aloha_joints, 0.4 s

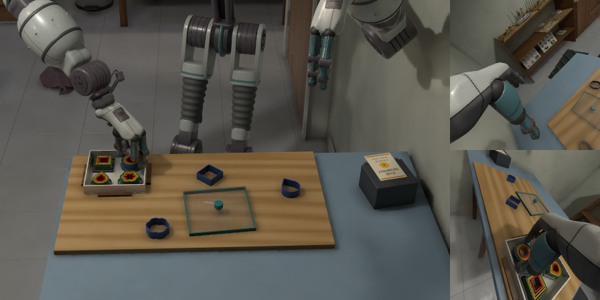R joints 97 45 -121 107 -113 22 -169, 586 -83 831, -2 0 -100, 45 89 -1, 39, tips 22 17 153, 22 98 155, 9 54 91. L joints 66 48 -12 101 51 -103 17, 714 441 1279, 0 0 -100, -100 0 0, 119, tips 21 13 152, 30 -130 154, 6 -130 154. Torso joints 540. Base. Camera 2160 613 2077, -79 -21 -58, -27 96 1
[1.147, 0.837, -0.212, 1.766, 0.890, -1.803, 0.295, 1.00, 0.021, 0.013, 0.152, 0.030, -0.130, 0.154, 0.006, -0.130, 0.154, 1.698, 0.777, -2.112, 1.863, -1.967, 0.382, -2.956, 0.33, 0.022, 0.017, 0.153, 0.022, 0.098, 0.155, 0.009, 0.054, 0.091, 0.540, 0.000, 0.000, 0.000]

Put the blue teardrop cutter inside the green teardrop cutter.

[1.146, 0.838, -0.212, 1.767, 0.891, -1.804, 0.296, 1.00, 0.021, 0.013, 0.152, 0.030, -0.130, 0.154, 0.006, -0.130, 0.154, 1.727, 0.788, -2.108, 1.890, -1.947, 0.403, -2.959, 0.34, 0.022, 0.016, 0.153, 0.022, 0.100, 0.155, 0.009, 0.055, 0.091, 0.540, 0.000, 0.000, 0.000]
